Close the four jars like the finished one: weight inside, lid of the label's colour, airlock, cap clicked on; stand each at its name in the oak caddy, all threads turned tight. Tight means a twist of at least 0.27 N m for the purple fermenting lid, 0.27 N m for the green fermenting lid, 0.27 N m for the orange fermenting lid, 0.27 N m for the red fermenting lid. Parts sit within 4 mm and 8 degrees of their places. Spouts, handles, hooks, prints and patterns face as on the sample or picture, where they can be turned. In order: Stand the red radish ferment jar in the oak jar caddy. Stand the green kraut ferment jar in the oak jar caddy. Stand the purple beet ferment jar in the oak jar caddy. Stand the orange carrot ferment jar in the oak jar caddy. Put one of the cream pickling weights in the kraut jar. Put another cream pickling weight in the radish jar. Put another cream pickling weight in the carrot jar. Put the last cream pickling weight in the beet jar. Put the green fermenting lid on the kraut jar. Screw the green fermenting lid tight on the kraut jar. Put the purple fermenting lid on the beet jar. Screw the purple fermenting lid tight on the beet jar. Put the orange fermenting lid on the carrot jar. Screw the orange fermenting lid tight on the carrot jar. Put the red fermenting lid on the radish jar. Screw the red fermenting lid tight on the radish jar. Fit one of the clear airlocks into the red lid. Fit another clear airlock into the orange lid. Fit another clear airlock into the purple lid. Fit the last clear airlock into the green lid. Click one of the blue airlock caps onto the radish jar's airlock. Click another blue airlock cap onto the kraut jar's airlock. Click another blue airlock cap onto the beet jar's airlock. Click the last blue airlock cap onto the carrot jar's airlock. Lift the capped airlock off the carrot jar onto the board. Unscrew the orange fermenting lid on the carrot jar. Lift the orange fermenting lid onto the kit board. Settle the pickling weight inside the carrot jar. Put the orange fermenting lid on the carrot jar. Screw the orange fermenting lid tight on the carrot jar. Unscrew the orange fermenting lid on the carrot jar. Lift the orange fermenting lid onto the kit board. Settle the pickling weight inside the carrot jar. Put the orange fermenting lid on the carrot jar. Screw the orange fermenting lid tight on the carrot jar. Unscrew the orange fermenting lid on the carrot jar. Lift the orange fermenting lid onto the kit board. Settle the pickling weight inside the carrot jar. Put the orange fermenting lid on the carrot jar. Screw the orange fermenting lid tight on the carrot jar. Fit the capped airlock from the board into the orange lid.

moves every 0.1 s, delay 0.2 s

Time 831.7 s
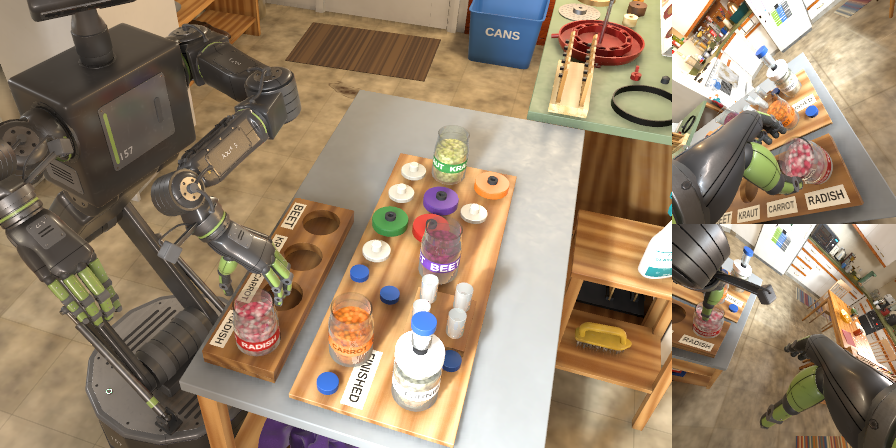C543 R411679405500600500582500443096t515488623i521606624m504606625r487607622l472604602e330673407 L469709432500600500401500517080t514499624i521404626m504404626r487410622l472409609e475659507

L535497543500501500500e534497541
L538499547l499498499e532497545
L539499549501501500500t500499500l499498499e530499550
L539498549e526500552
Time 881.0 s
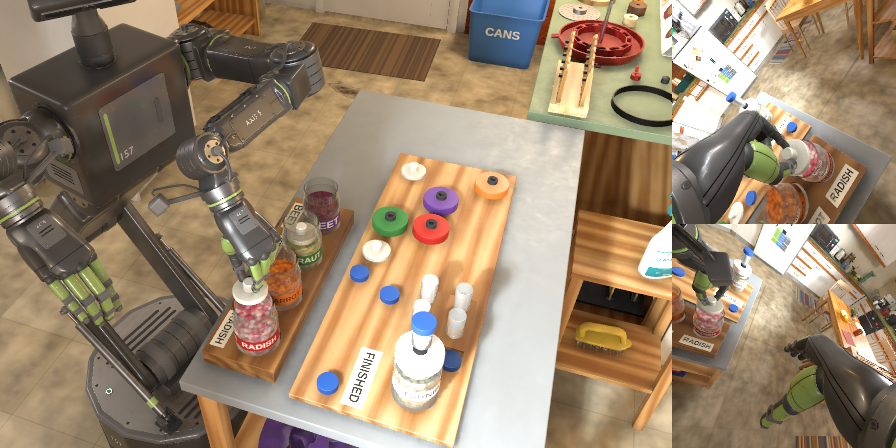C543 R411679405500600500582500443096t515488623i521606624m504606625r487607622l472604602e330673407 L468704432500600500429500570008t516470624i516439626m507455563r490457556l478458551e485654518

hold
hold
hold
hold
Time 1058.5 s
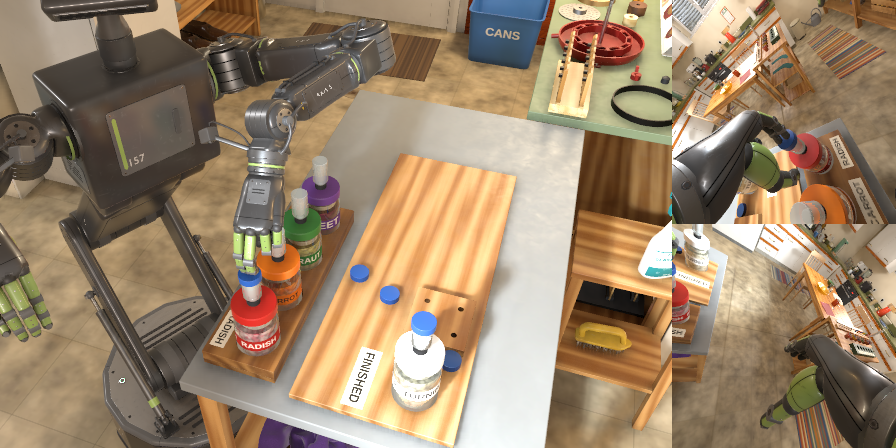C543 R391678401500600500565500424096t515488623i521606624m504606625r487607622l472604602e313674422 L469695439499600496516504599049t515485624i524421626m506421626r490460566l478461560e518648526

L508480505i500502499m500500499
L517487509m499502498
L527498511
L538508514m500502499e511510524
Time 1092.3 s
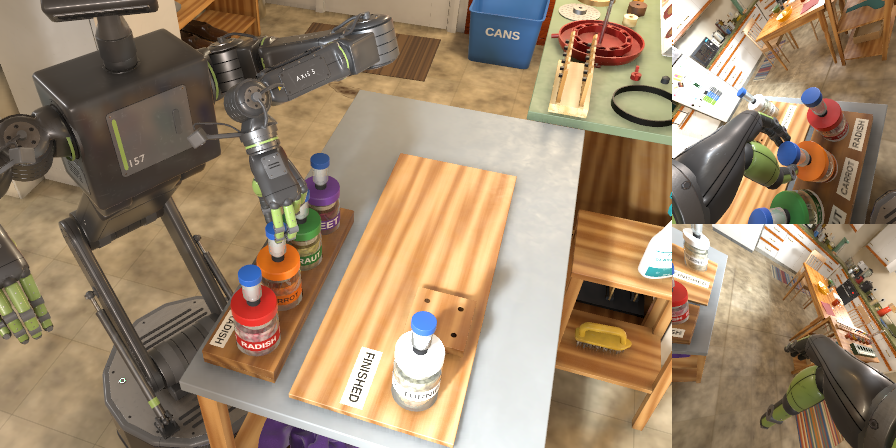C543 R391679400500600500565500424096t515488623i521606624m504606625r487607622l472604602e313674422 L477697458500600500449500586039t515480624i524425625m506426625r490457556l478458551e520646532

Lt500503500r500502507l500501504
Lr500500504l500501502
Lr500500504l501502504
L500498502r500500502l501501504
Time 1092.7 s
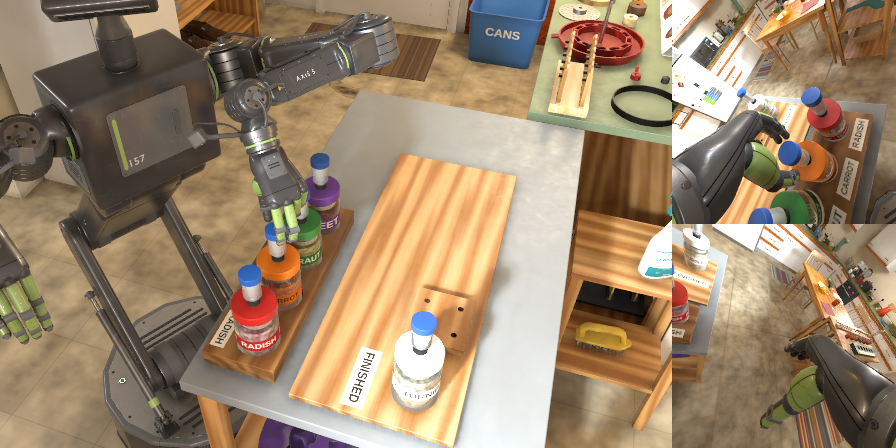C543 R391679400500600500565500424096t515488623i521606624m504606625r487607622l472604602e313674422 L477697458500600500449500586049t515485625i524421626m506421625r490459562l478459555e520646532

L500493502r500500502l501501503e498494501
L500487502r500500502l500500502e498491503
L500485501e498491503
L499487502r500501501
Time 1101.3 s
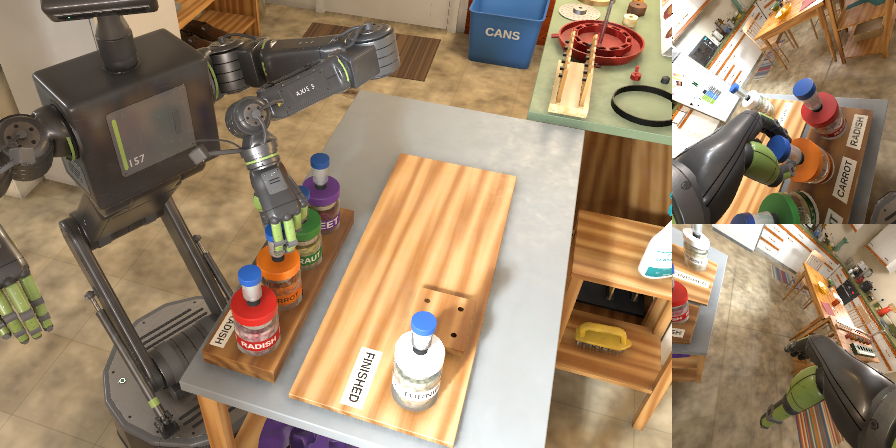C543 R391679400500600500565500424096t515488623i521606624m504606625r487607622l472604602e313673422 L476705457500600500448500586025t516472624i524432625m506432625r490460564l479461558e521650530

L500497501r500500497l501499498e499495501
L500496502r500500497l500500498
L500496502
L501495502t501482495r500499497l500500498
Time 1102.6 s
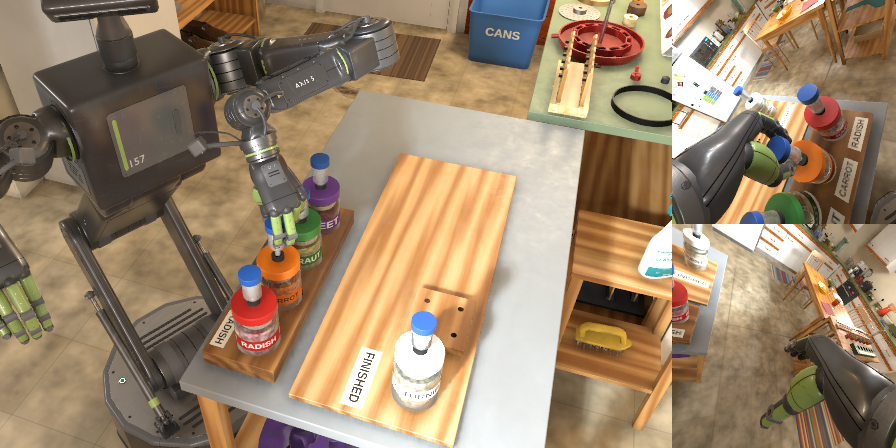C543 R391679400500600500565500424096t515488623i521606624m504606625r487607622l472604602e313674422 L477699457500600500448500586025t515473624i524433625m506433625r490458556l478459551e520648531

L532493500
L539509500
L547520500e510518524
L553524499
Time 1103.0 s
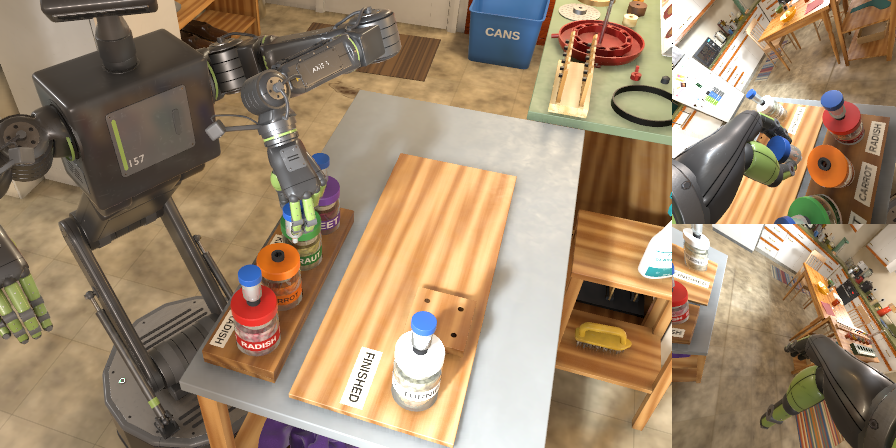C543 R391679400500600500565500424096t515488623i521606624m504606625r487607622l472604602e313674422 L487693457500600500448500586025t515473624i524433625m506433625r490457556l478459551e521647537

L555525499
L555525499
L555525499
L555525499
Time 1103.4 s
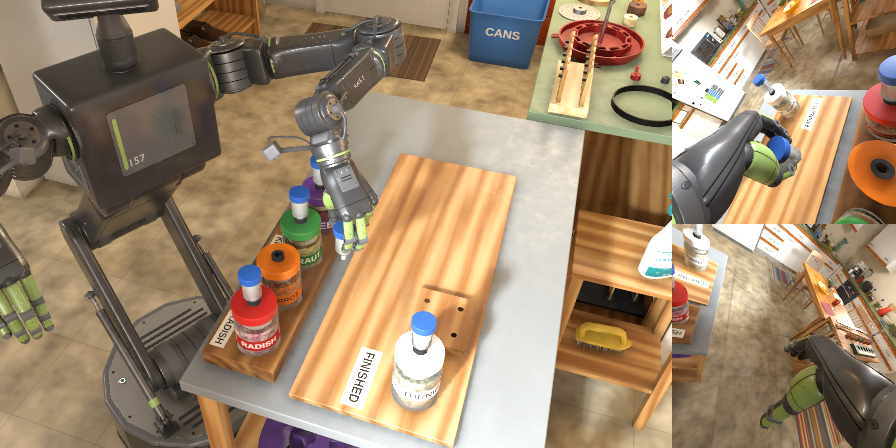C543 R391679400500600500565500424096t515488623i521606624m504606625r487607622l472604602e312673422 L510704456500600501449500586025t515473624i524433625m506433625r490457556l478459551e525655547

L554524499e502513507
Re502503498 L553523499e501510503
L545521500
L535519500
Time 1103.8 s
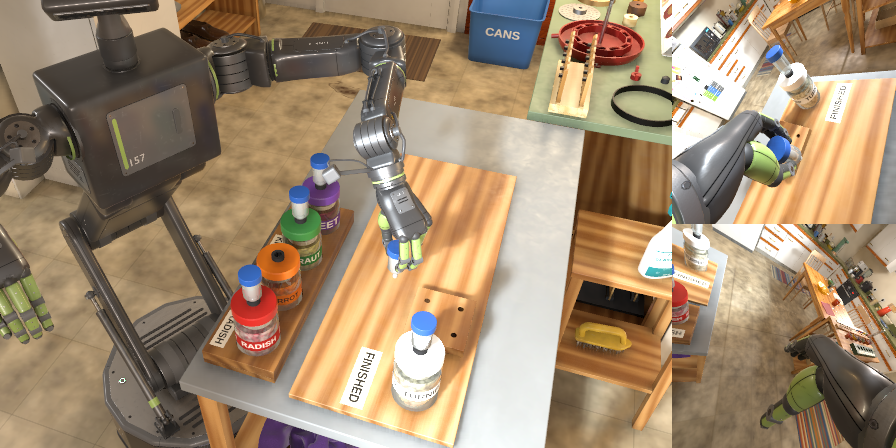C543 R391678400500600500565500424096t515488623i521606624m504606625r487607622l472604602e312673423 L534715455500600501449499586025t515473624i524433625m506433625r490457556l478459551e527663552

L523516499
L512515500
L504511501
L500505500
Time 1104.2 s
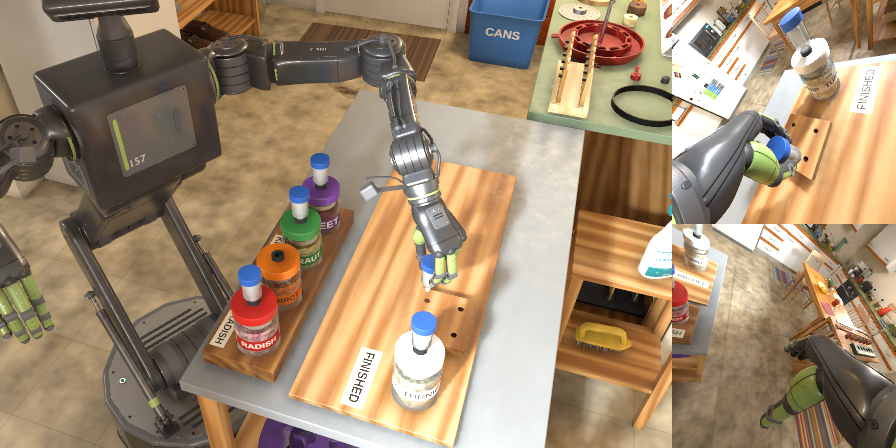C543 R391678400500600500565500424096t515488623i521606624m504606625r487607622l472604602e313674422 L547724455500600500448500586025t515473624i524433625m506433625r490457556l478459551e527667552

hold
L499500501
hold
hold
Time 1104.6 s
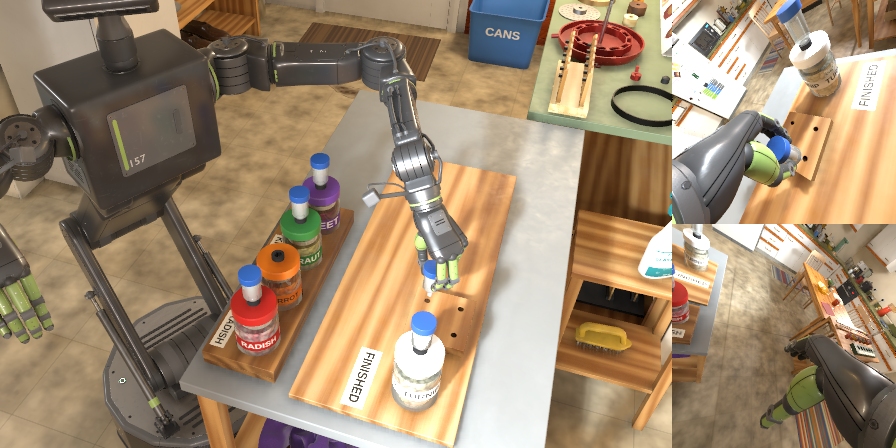C543 R391678400500600500565500424096t515488623i521606624m504606625r487607622l472604602e313674422 L548726455501600500448500586025t515473624i524433625m506433625r490457556l478459551e527669551

hold
L500498501
L499501500t500483495
L498506500
L498509500
L499507500
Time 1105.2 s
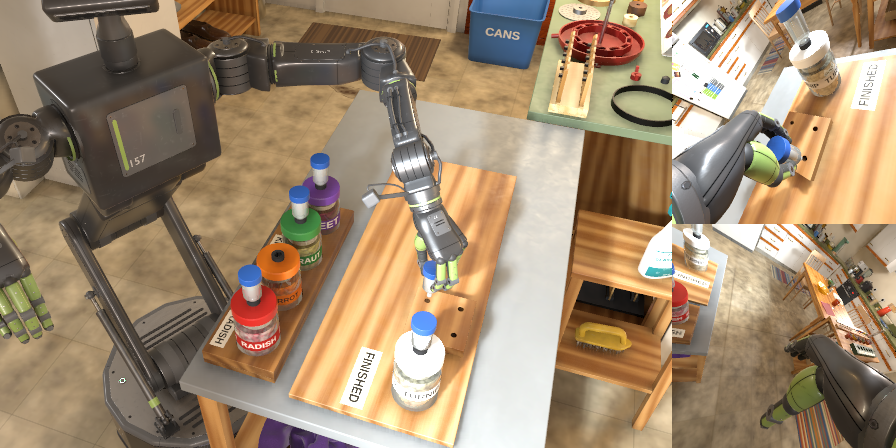C543 R391678400500600500565500424096t515488623i521606624m504606625r487607622l472604602e313674422 L548728455501600500448500586025t515473624i524433625m506433625r490457556l478459551e527669551

L499505500
L499505501
L500506501
L500507501
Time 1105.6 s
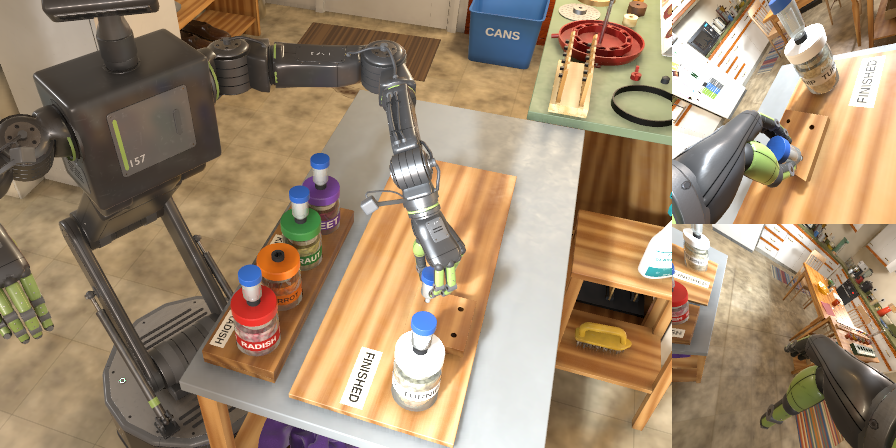C543 R391678400500600500565500424096t515488623i521606624m504606625r487607622l472604602e313674422 L547731454501600500448500586025t515473624i524433625m506433625r490457556l478459551e527671550

L500505501
L500502501
hold
hold
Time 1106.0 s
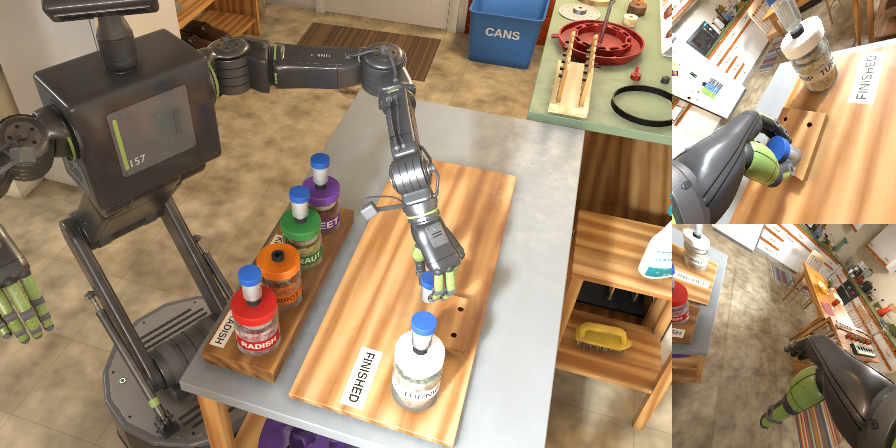C543 R391678400500600500565500424096t515488623i521606624m504606625r487607622l472604602e313674422 L547733454501600500448500586025t515473624i524433625m506433625r490457556l478459551e527672550

Lt501487497i499507499m500507498
L500500501t500495499i500502499m500503499
Lt500501500i500499500m500499500
Lt500503500i500497500m500497500
Lt500504500i500495500m500495500
Lt500513500i500487500m500487500r500502504l500501501
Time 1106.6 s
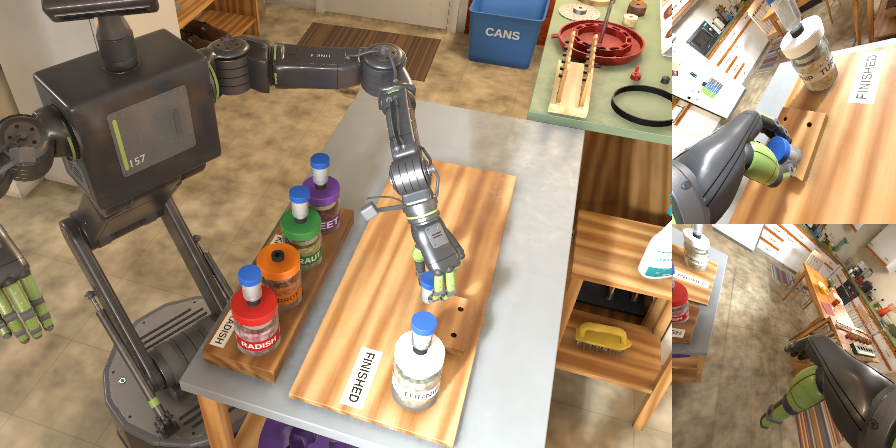C543 R391678400500600500565500424096t515488623i521606624m504606625r487607622l472604602e313674422 L547733454501600500448500586027t515474624i524433625m506432625r490457556l478459551e527672550

Lt500511500i500490500m500490500l500502505
Lr500502507l500501504
Lr500500504l501501506
Lr500500504
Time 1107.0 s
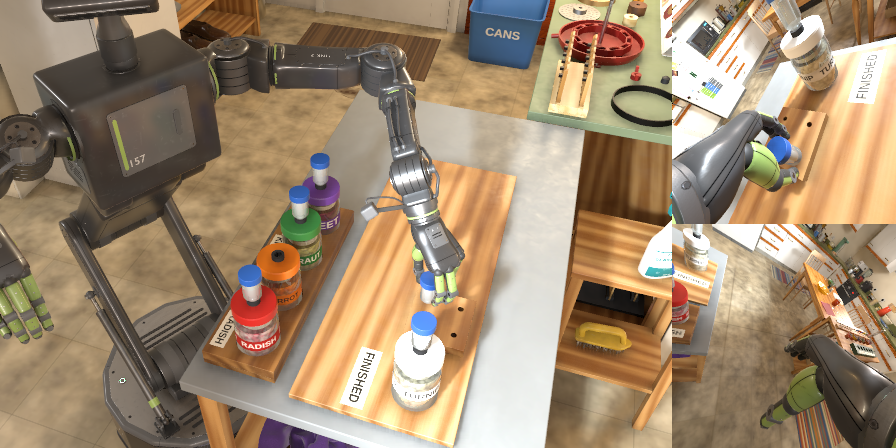C543 R391678400500600500565500424096t515488623i521606624m504606625r487607622l472604602e313674422 L547734454501600500448500586050t514486624i524421625m506420625r490459559l478460554e527672550

Ll501501504
Lr500500502l500500502
L499497501
L499486501r500501501
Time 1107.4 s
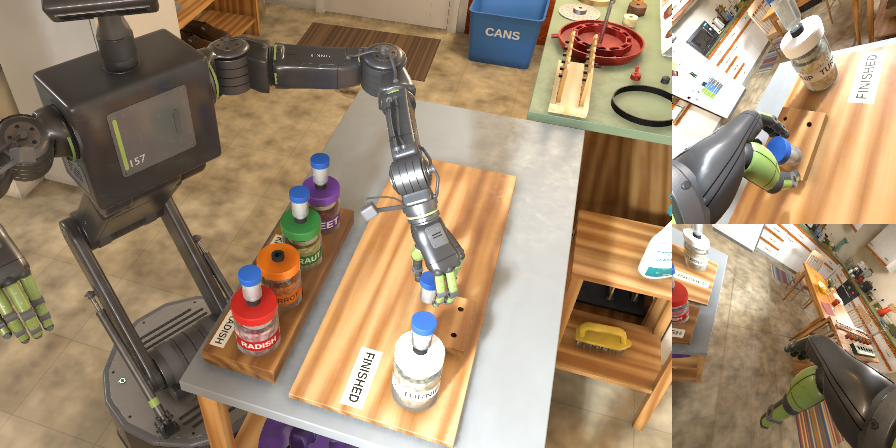C543 R391678400500600500565500424096t515488623i521606624m504606625r487607622l472604602e313674422 L547734454501600500448500586052t514487624i524420625m506420625r490459564l479461558e527672550

L500474501r500501501e500488501
L500471501e500487500
Re502502498 L499474501e500489500
L499478501e499490502
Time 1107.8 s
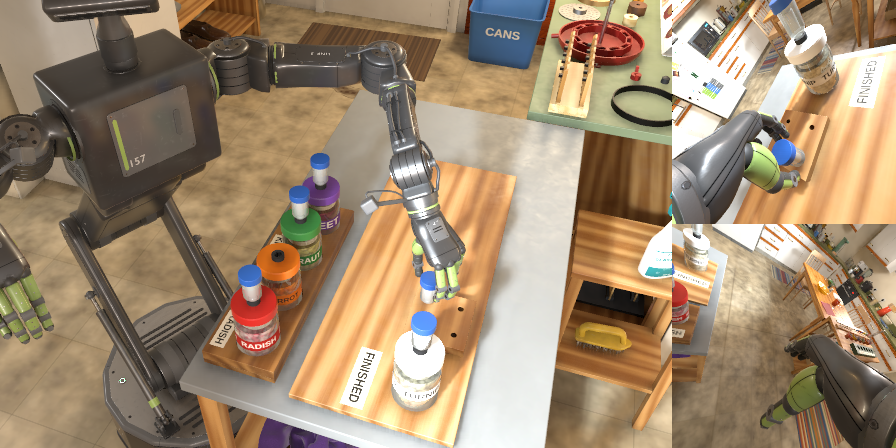C543 R391678400500600500565500424096t515488623i521606624m504606625r487607622l472604602e313673422 L547728454501600500448500586052t514487624i524420625m506419625r490460566l479461559e527669551

Re501502499 L500481501
L500487501
hold
hold
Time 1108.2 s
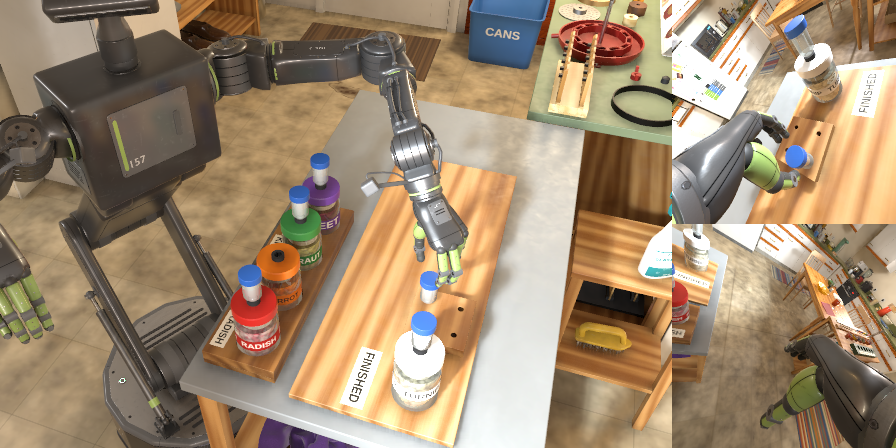C543 R391678400500600500565500424096t515488623i521606624m504606625r487607622l472604602e313674422 L547718454500600500448500586052t514487624i524420625m506419625r490460566l479461559e527664551

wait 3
Li499498500
Lt500506501i499492502m500496501r500501505l501500501
Lt500515501i498487502m499488501r499499525l502503513
Lt501521499i498480499m498480500r496473550l499491538
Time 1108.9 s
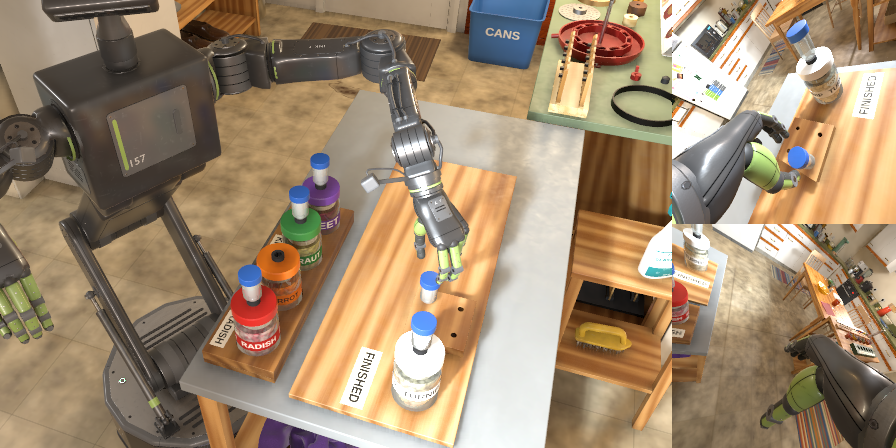C543 R391678400500600500565500424096t515488623i521606624m504606625r487607622l472604602e313674422 L547718454500600500448500586053t514487624i524419625m506419625r490460566l479461559e527664551

Lt501518498i498483497m498479499r497442548l493459546
Lr499442527l491439529
Lr501465506l495450506
Lr501485498l499475494
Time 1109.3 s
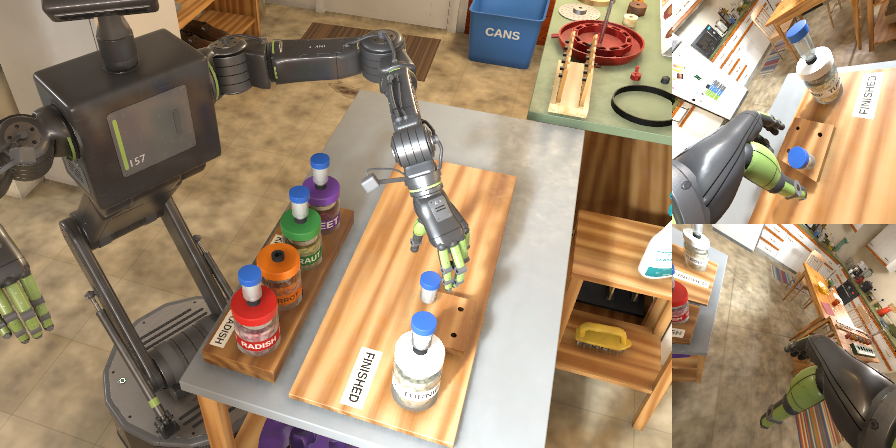C543 R391678400500600500565500424096t515488623i521606624m504606625r487607622l472604602e313674422 L547718454500600500448500586096t515510624i521397625m504397626r487421622l475438607e527664551

Lr500491499l500489494
Lt500498501i500501501m500502500r500496499l500496498
L499492501500501500500t500484501i500517501m500512500r500511500l500512504
L498481501500502500500t500489501i500516501m500512500r500511500l500511505
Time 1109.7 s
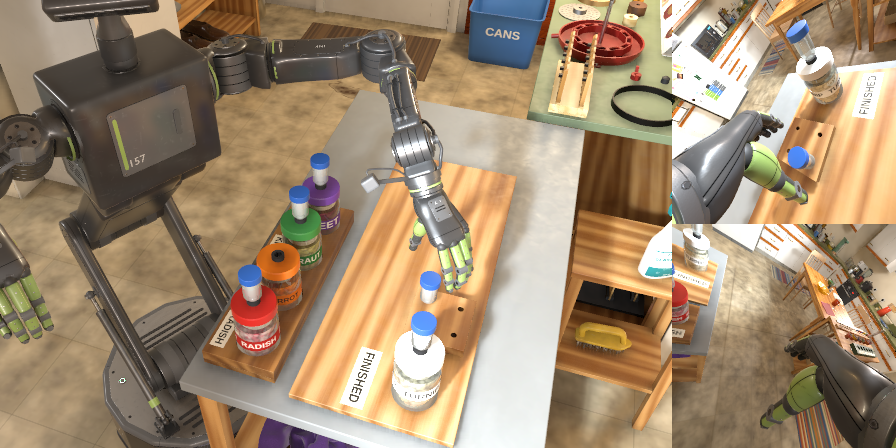C543 R391678400500600500565500424096t515488623i521606624m504606625r487607622l472604602e313674422 L547718454500600500448500586096t515512623i521395624m504394625r488395622l473401605e527664551

L495478502500506500500t500488500i500512500m500512500r500510499l500508503
L491484502500511500500i500504500m500512500r500511500l500506501
L485490502500518500500i500505500m500511500r500511500
L480494502500524500500t500497498i500505500m500505500r500505500l500503500
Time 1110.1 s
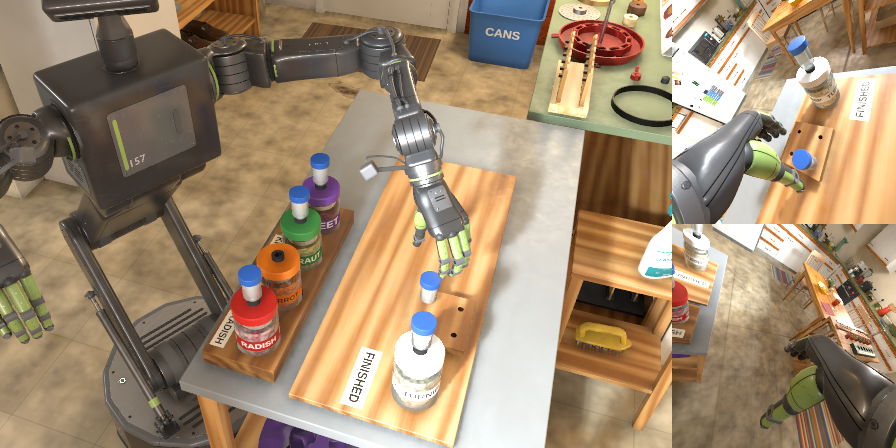C543 R391678400500600500565500424096t515488623i521606624m504606625r487607622l472604602e313674422 L545711454501600500456500590070t515496626i521412625m504410625r488410622l472412609e527662552

L477496503500528501500t500496500i500505500m500503500r500503500
L475496503500531501500t500494500
L474496502500533500500t500495500i500502500
L473497502500533500500t501483499i500508500m500505500
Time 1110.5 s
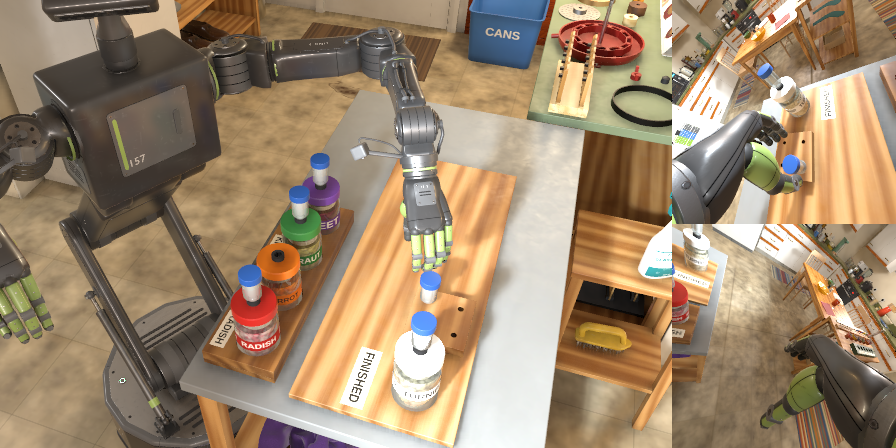C543 R391678400500600500565500424096t515488623i521606624m504606625r487607622l472604602e313674422 L537709455500600500489500599061t515493624i521417625m504416625r488416622l472415609e527664553

L473496502500533500500t500493500i500503500m500502500e500504488
L473496503500533500500t500502500i500498500m500499500e500502485
Re501501499 L473495502500533500500m500498500e499502483
L474496503500532500500e498502482
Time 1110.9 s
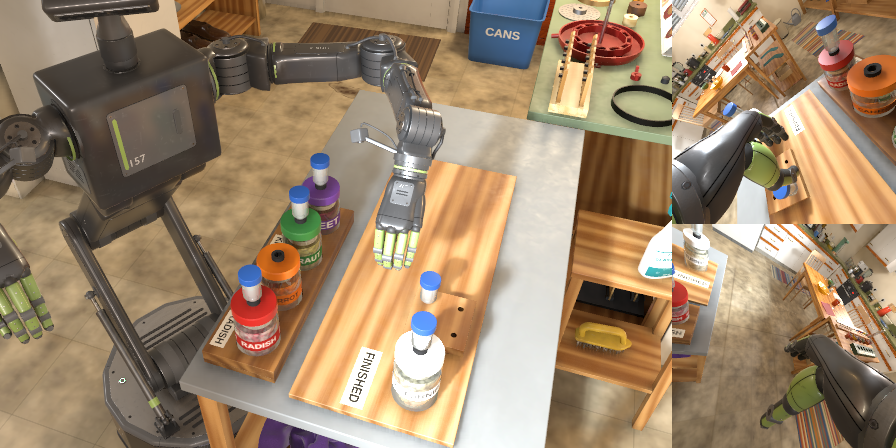C543 R391679400500600500565500424096t515488623i521606624m504606625r487607622l472604602e313674422 L526708455500600500537500593046t516481624i521422626m504420625r488417622l472415609e527666551

Re502504498 L473497503500533500500
L473496502500533500500t500501500
L473496502500533500500
L474497503500532500500
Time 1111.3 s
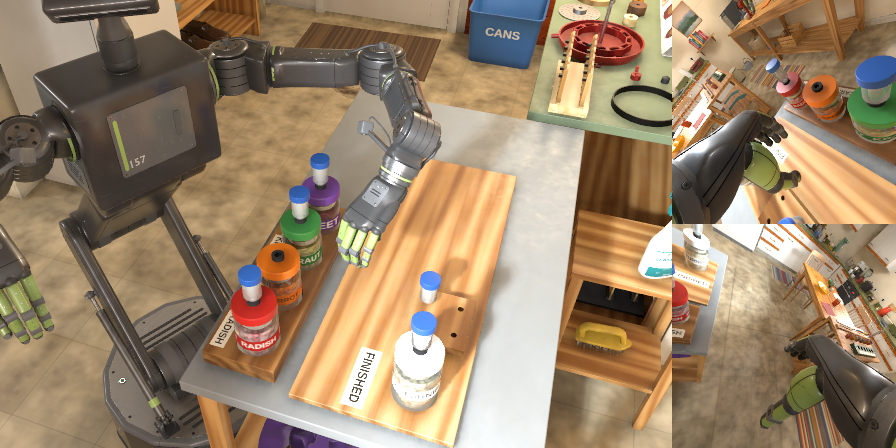C543 R391678400500600500565500424096t515488623i521606624m504606625r487607622l472604602e313675422 L514706456500600500577500564055t515488624i521418625m504418625r488417622l472415609e526667543

L474496503500532500500
L474496502500533500500
L473496502501533500500e489497469
Re501500499 L473497502501532500500e489495472
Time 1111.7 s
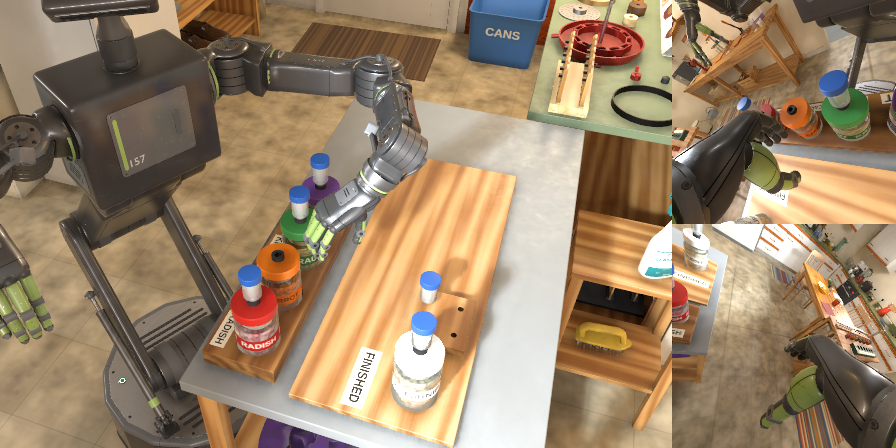C543 R391679400500600500565500424096t515488623i521606624m504606625r487607622l472604602e313674422 L502705456500600500598500521055t515488624i521418625m504418625r488417622l472415609e524668532

L473496503500532500500
L474495503500532500500
L475497503500532500500e485496473
L475497503500532500500e484485475
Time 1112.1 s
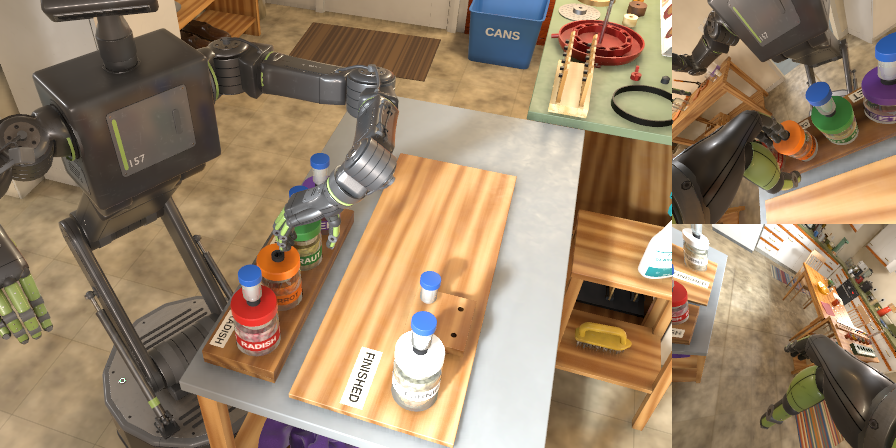C543 R391678400500600500565500424096t515488623i521606624m504606625r487607622l472604602e313674422 L491703457500600500596500472055t515488624i521418625m504418625r488417622l472415609e519667520

L477497503500528500500e485479480
L481498502500522500500e487486484
L487503502500515500500e491494489
L493509502500509500500e494500491
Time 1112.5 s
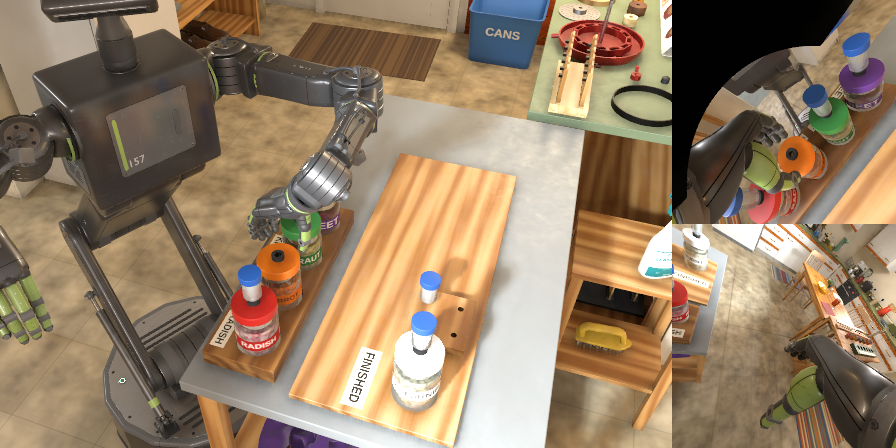C543 R391679400500600500565500424096t515488623i521606624m504606625r487607622l472604602e313674422 L480702457500600500575500434055t515488624i521418625m504418625r488417622l472415609e513662510

L497509502500505500500e497499496
L499507502e498497498
L500503501e499496500
hold
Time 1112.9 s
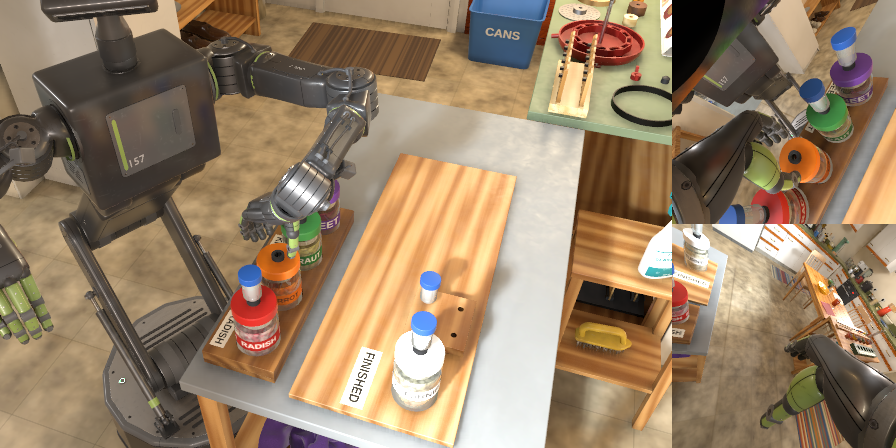C543 R391679400500600500565500424096t515488623i521606624m504606625r487607622l472604602e313674422 L477706457500600500565500424055t515488624i521418625m504418625r488417622l472415609e510660506

hold
hold
L499507501501500501500
L498515501
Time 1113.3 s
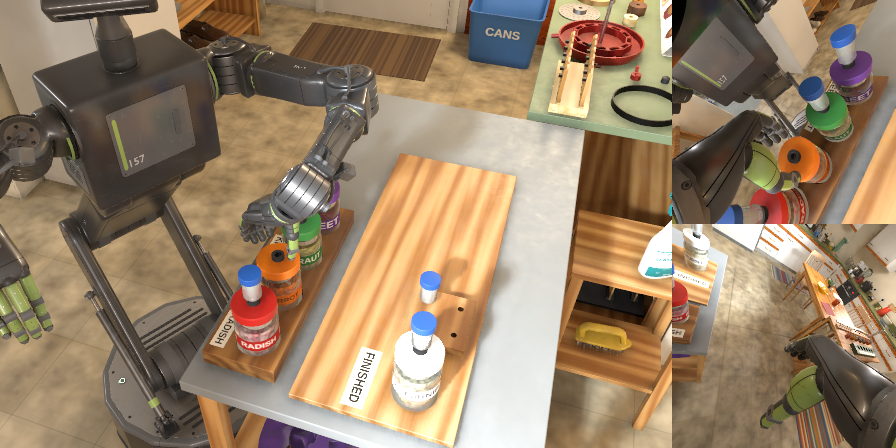C543 R391679400500600500565500424096t515488623i521606624m504606625r487607622l472604602e313674422 L477707457500600500566500425055t515488624i521418625m504418625r488417622l472415609e510659506

L498517501501500501500
L499513501
L500511501
L500511502
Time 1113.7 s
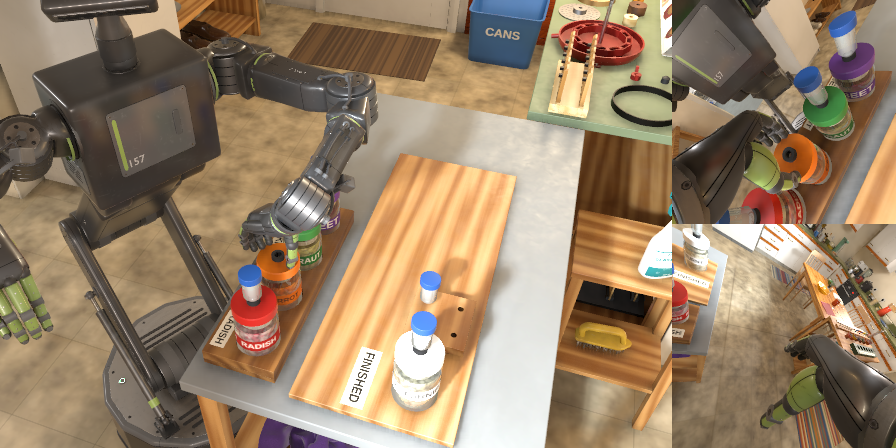C543 R391679400500600500565500424096t515488623i521606624m504606625r487607622l472604602e313674422 L477712457499600502566502425055t515488624i521418625m504418625r488417622l472415609e510662506

L501515501
L501518501499497499500
L501519501499482499500i500499501m499498501e510507513
L501519501499465499500i500498501e518507525
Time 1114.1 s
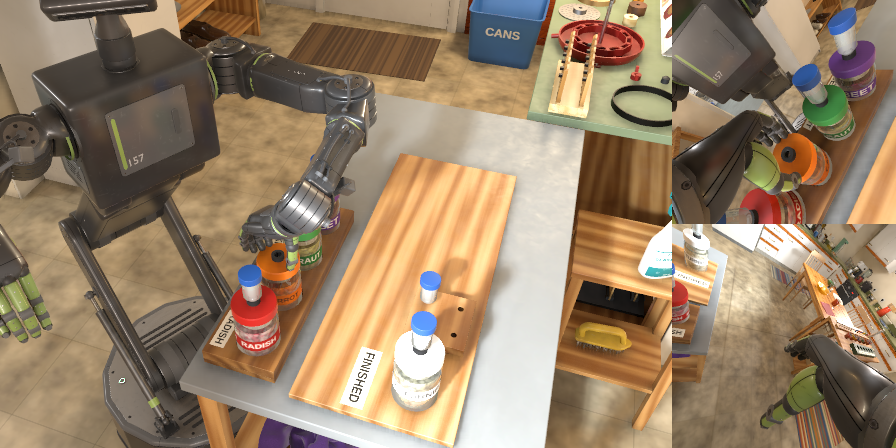C543 R391678400500600500565500424096t515488623i521606624m504606625r487607622l472604602e313674422 L476713457498600502566503425056t515490624i521419625m504419624r488417622l472415609e510664505

L501519500499456499500t504497501e522506534
L502500499500509500500t506497501i498497501e495500493
Lt509497501i497497501m499499502
Lt507498501
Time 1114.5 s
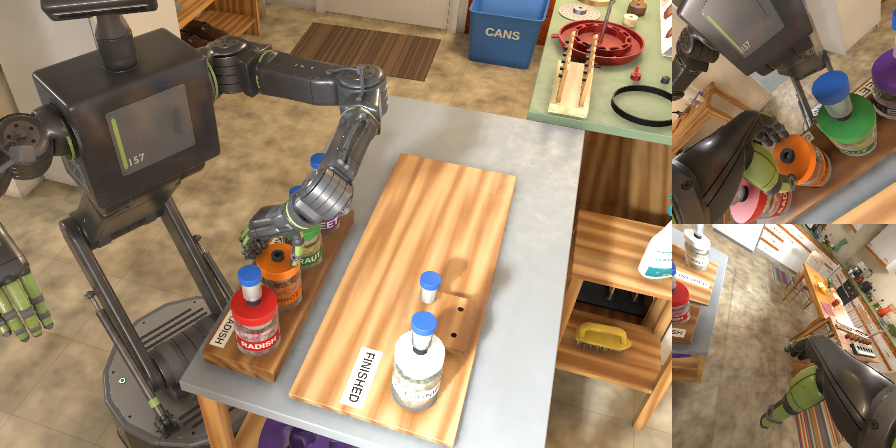C543 R391678401500600500565500424096t515488623i521606624m504606625r487607622l472604602e313674422 L477713458497600501590503457056t509489624i522419625m504417624r488417622l472415609e516664513

Li500501500m500501500
hold
L501501503t500498500m500502500
Lt499498500r500504500l500504500
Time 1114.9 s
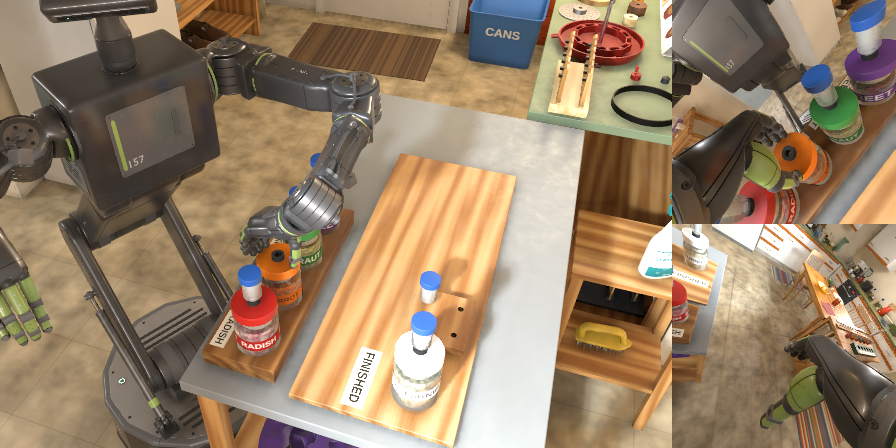C543 R391679400500600500565500424096t515488623i521606624m504606625r487607622l472604602e313674422 L477713457497600502577503436056t517488625i521417626m504417626r488417622l472415609e512664508

L500502502500500499500t499493499i500503499m501502499r500505500l500505500
L499504502499500499500t499488498i500506499m501504499
L499508503
L500511502500499499500t499491499i500503500m500502500
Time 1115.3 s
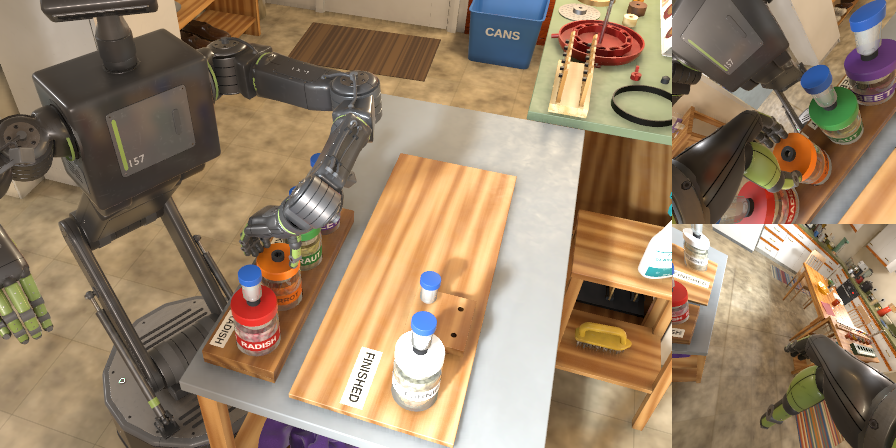C543 R391679400500600500565500424096t515488623i521606624m504606625r487607622l472604602e313674422 L477713457498600502577502436055t517488625i521419625m504417625r488421622l472420609e512663508

L500514502500495499500t499493500i500501501
L500516502500488499500t499495500i500500501m500500501
L500518501500476499500t500496500i500499501e512508518
L500519501499465499500t503496500i499497501e517505528
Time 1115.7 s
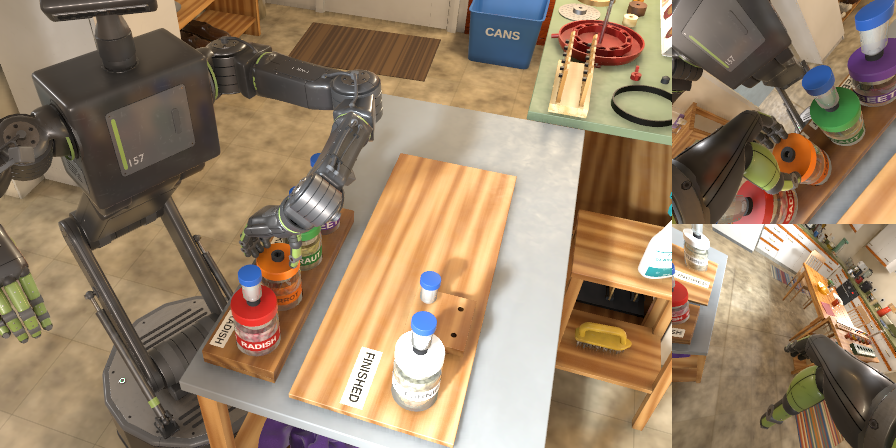C543 R391678400500600500565500424096t515488623i521606624m504606625r487607622l472604602e313674422 L477713457498600501580502440055t514489624i522421625m504419624r488422622l472420609e513664509

L501519500499459499500t505497501m499499501e519504535
L501519500500458498500e518504538
L502518501500458498500t506498501e515501536
R502500499 L502518502500457499500i499498500e513499537
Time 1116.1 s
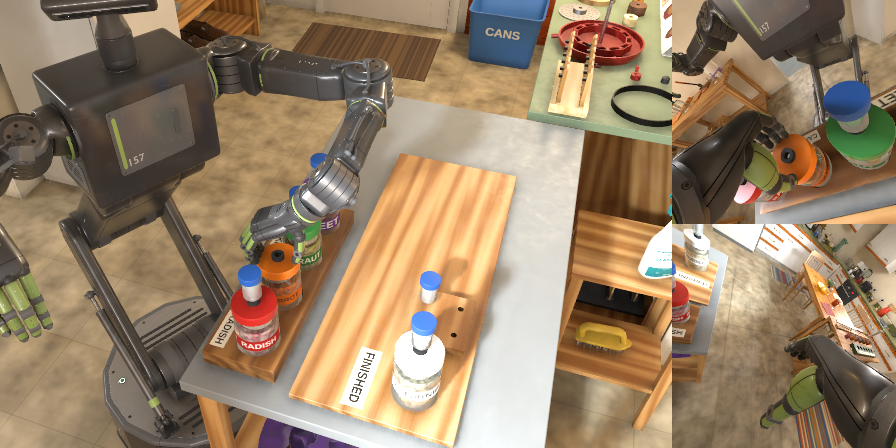C543 R391678401500600500565500424096t515488623i521606624m504606625r487607622l472604602e313674422 L476713457497600500599503486056t510490624i522419625m505419624r488422622l472420609e519664519

L503518502501457500500t504495500i500499500e510495535
L503518502502460500500t504494500
L502518503502474500500t504493500i500501500
Lt504495501i500500501
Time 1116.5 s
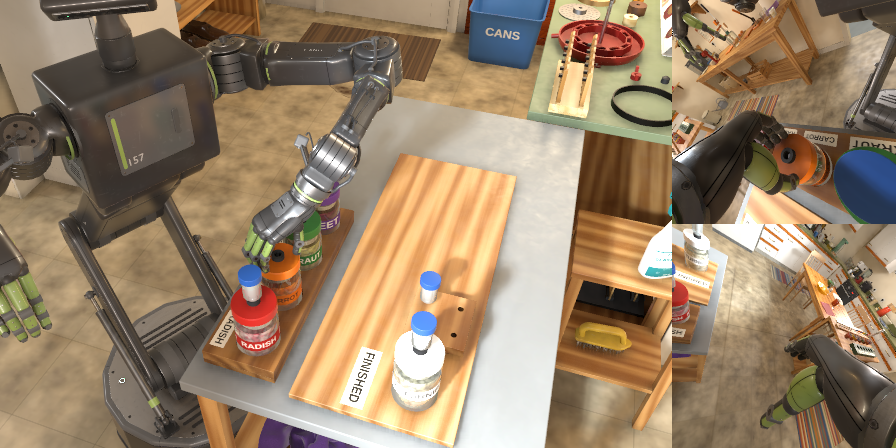C543 R391678401500600500565500424096t515488623i521606624m504606625r487607622l472604602e313674422 L476713457499600497589502546056t511490624i521419625m504419623r488422622l472420609e524660535

Lt504496501
hold
L502518503503498501500t504497501i500499500
L502517503503486501500
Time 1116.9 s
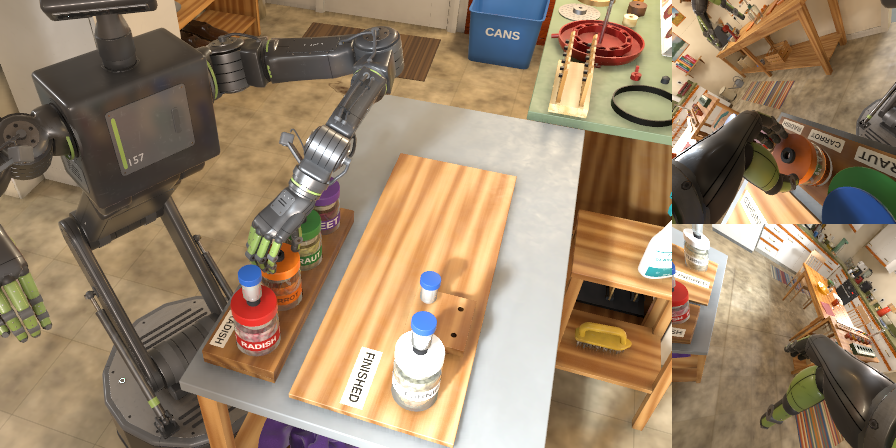C543 R391678400500600500565500424096t515488623i521606624m504606625r487607622l472604602e313674422 L476713457499600497581503559056t511490624i521419625m504419624r488422622l472420609e525658539

L502516503502472500500t505496501e498480511
L502515503502465500500t505494500i499500500e494469509
L502514504502466501500t504493500i500501500e492470504
L502513504502469501500e494483500
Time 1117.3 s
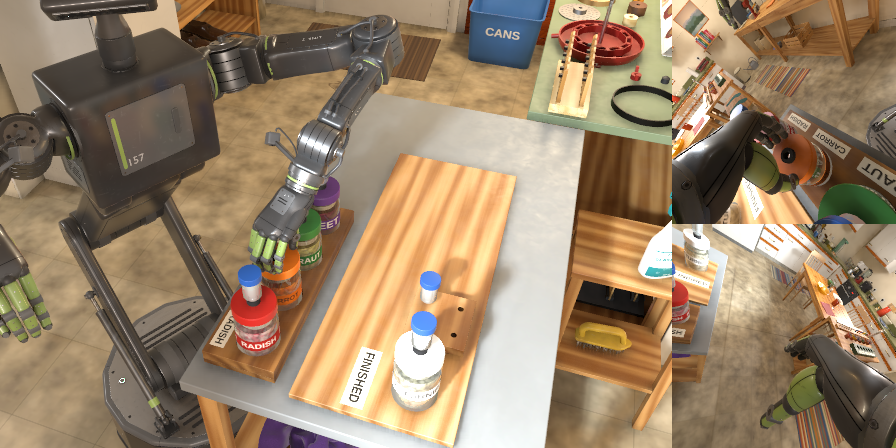C543 R391678400500600500565500424096t515488623i521606624m504606625r487607622l472604602e313674422 L476713457500600497562503578056t511490624i521419625m504419624r488422622l472420609e524653542

L501513504502469501500t504495500i500501500e500501497
L501513503502466501500t504497500i500501500e506520493
L501512503502462502500e506527485
L501512502501458502500t505498501i500501500
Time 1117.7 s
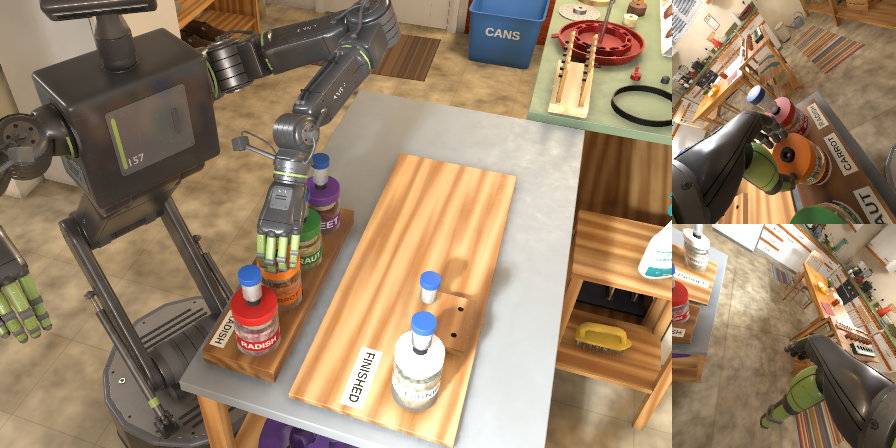C543 R391678400500600500565500424096t515488623i521606624m504606625r487607622l472604602e313674422 L476713457501600497521503598056t510489624i521418625m504418624r488422622l472420609e522644544

L501512502501454501500t505499501i500501500
L501512502501450501500
L501512502501450501500m500500501e480497449
L501509502501459501500e481497458
